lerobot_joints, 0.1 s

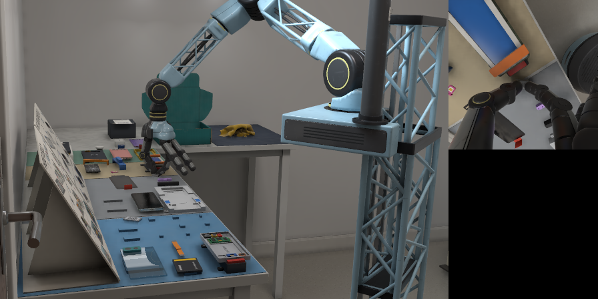R joints 25 61 40 99 -57 43 -145, 743 40 830, 1 -1 -100, -98 -18 -1, 3, tips 0 -14 176, 30 124 158, 0 12 179, -30 121 161. Torso joints 573. Base. Camera -504 1652 1336, 50 -84 -21, -85 -52 3
{"j1.pos": 25.1, "j2.pos": 60.6, "j3.pos": 40.2, "j4.pos": 99.0, "j5.pos": -56.8, "j6.pos": 42.6, "j7.pos": -145.2, "grip.pos": 2, "thumb_x.pos": 0.0, "thumb_y.pos": -13.6, "thumb_z.pos": 176.3, "index_x.pos": 30.3, "index_y.pos": 123.6, "index_z.pos": 158.1, "middle_x.pos": 0.0, "middle_y.pos": 12.3, "middle_z.pos": 178.6, "ring_x.pos": -30.3, "ring_y.pos": 120.8, "ring_z.pos": 160.5, "t1.pos": 572.6, "forward.pos": 0.0, "left.pos": 0.0, "turn_left.pos": 0.0}

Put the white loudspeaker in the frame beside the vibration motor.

{"j1.pos": 25.1, "j2.pos": 60.7, "j3.pos": 40.1, "j4.pos": 99.0, "j5.pos": -56.9, "j6.pos": 42.6, "j7.pos": -145.2, "grip.pos": 0, "thumb_x.pos": 0.0, "thumb_y.pos": -2.7, "thumb_z.pos": 171.4, "index_x.pos": 30.3, "index_y.pos": 115.8, "index_z.pos": 164.3, "middle_x.pos": 0.0, "middle_y.pos": -3.7, "middle_z.pos": 171.1, "ring_x.pos": -30.3, "ring_y.pos": 112.9, "ring_z.pos": 166.8, "t1.pos": 572.5, "forward.pos": 0.0, "left.pos": 0.0, "turn_left.pos": 0.0}
